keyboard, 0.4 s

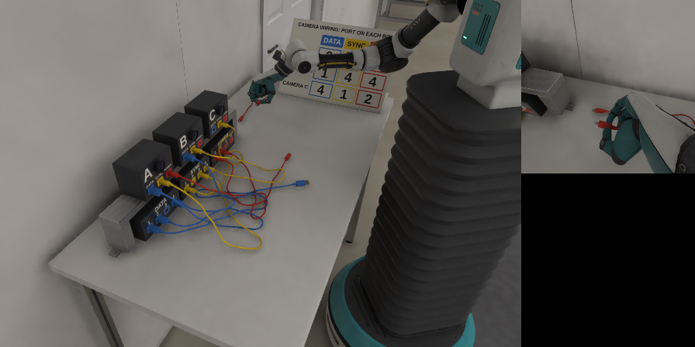R -2 658 1241, -17 88 -43, -84 10 53, 1, tips 17 34 106, 19 56 108, 6 45 63, -10 43 56, -22 41 51. Base. Camera 722, 0 62 79, 100 -1 0

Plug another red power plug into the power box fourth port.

> d18 r3 s14 i1 e16 l2 x1 thumb 1 2 -2 index 1 -3 -2
